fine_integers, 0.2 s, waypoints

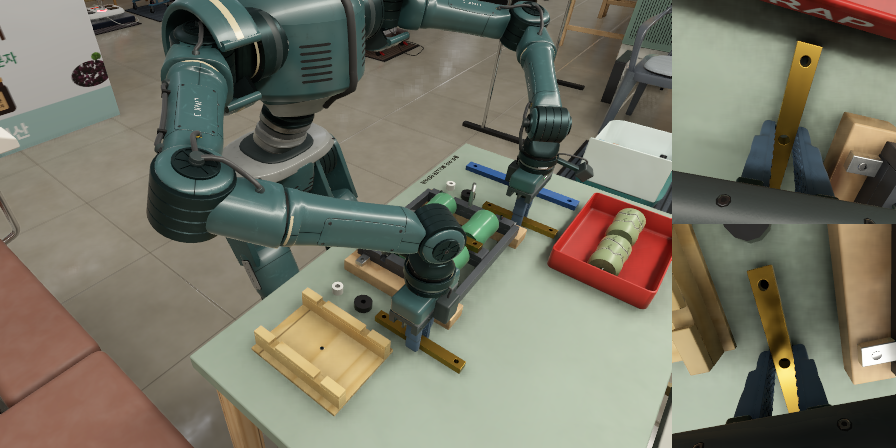R 469 -210 14, 0 0 -100, -1 100 0, 18. L 459 186 13, 0 0 -100, 1 -100 0, 18. Base. Camera 672 -632 600, -52 59 -62, 75 66 -1
46907,-20994,1435,151,-31406,55,1758,45918,18621,1339,31396,218,-8,1756,0,0,0

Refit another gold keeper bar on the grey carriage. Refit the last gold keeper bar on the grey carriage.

46907,-20993,2335,110,-31431,85,1296,45919,18620,2339,31427,132,-3,1251,-51,-8,0
